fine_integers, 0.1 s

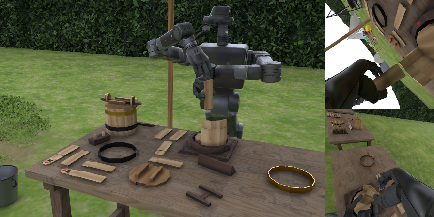R 559 8 361, -29 23 -93, 81 58 -11, 21, tips 15 29 124, 24 64 125, 6 65 125, -10 40 66, -22 39 59. L 524 12 263, 78 60 -17, -57 80 17, 38, tips 15 -20 124, 24 -73 125, 7 -73 125, -10 -42 56, -22 -42 51. Base. Camera 1894 247 638, -90 -30 -31, -32 95 0
55888,755,36148,-12842,-24506,-914,2069,1514,2896,12448,2369,6442,12506,644,6487,12504,-980,4038,6575,-2161,3893,5942,52387,1175,26257,-4171,17343,6007,3844,1529,-1985,12411,2374,-7318,12520,675,-7342,12521,-1035,-4216,5624,-2185,-4185,5071,0,0,0

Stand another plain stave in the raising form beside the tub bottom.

55925,908,36128,-12831,-24507,-914,2110,1530,2904,12449,2367,6449,12505,642,6493,12501,-982,3993,6507,-2141,3886,5943,52406,1295,26259,-4179,17349,5999,2391,1594,-2993,12241,2320,-6684,12429,652,-6826,12405,-1056,-4237,5604,-2146,-4184,5062,230,5423,-696
